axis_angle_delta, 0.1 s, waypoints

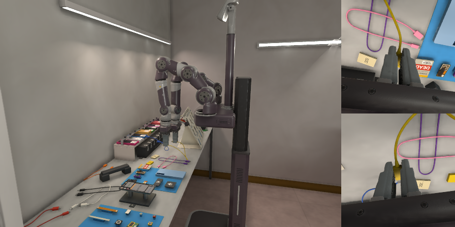R 285 53 917, 1 0 -100, 0 100 0, 14. L 309 188 939, 0 0 -100, -1 100 0, 10. Base. Camera -116 1457 1408, 29 -94 -20, -96 -29 -1

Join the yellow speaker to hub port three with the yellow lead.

right position: 1.2 -0.6 -0.3; rotation: -0.01 0.07 1.00 0.6; gripper: 0.0
left position: 0.4 -0.6 -0.1; rotation: -0.12 0.27 0.96 0.7; gripper: 0.0
base: 0.0 0.0 0.0
